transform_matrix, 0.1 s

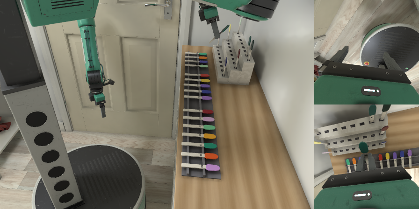R 606 -111 1012, 31 -21 -93, -57 -82 -1, 11. L 175 253 526, 0 0 -100, -2 -100 0, 110. Camera -77 -839 1412, 39 68 -62, 88 -48 1
right matrix: 0.761 -0.567 0.314 0.606 -0.529 -0.823 -0.206 -0.111 0.376 -0.010 -0.927 1.012; gripper: 0.011
left matrix: 1.000 -0.015 0.002 0.175 -0.015 -1.000 -0.001 0.253 0.002 0.001 -1.000 0.526; gripper: 0.110

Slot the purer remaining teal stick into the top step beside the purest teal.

right matrix: 0.697 -0.566 0.440 0.636 -0.484 -0.824 -0.294 -0.130 0.529 -0.008 -0.848 1.019; gripper: 0.007
left matrix: 1.000 -0.013 0.001 0.175 -0.013 -1.000 -0.001 0.253 0.001 0.001 -1.000 0.526
